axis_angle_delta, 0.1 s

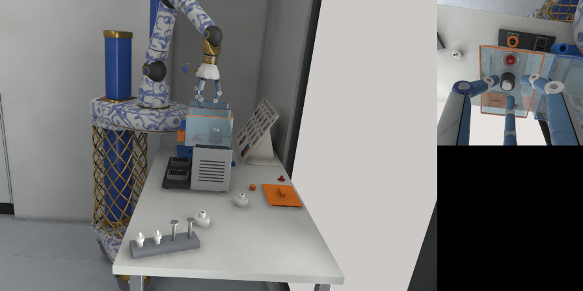R 418 -151 1075, -4 -5 -100, -11 99 -5, 41, tips 0 -29 147, 25 14 146, -24 14 146. Base. Camera 1056 -1322 1349, -41 86 -32, 89 45 9

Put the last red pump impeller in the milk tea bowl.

position: 3.7 3.2 0.6; rotation: 0.13 -0.24 -0.96 2.6; gripper: 6.9; thumb: 0.0 -1.4 0.0; index: 1.3 0.8 0.0; middle: -1.3 0.7 0.0
base: 0.0 0.0 0.0
